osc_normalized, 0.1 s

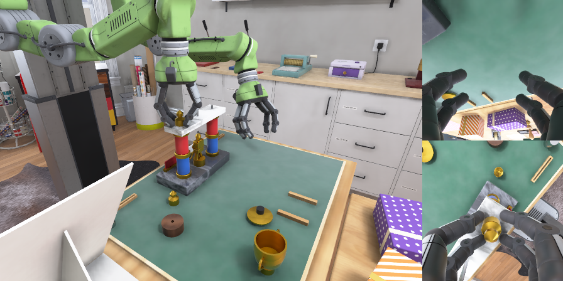R 553 -71 203, 0 -1 -100, -82 -58 1, 18, tips 18 -17 146, 18 17 147, -18 17 147, -18 -17 146. L 669 151 112, 38 -20 -90, 48 88 0, 68, tips 18 42 146, 18 -42 146, -18 -42 147, -18 42 146. Base. Camera 935 -497 424, -50 74 -45, 83 56 -1

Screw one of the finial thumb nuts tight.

[0.000, -0.001, 0.003, 0.004, -0.011, 0.071, 0.71, 0.000, 0.000, 0.000, 0.000, 0.000, 0.000, 0.000, 0.000, 0.000, 0.000, 0.000, 0.000, 0.000, 0.000, 0.000, 0.000, 0.000, 0.000, -0.07, 0.000, 0.000, 0.000, 0.000, 0.000, 0.000, 0.000, 0.000, 0.000, 0.000, 0.000, 0.000, 0.000, 0.000, 0.000]
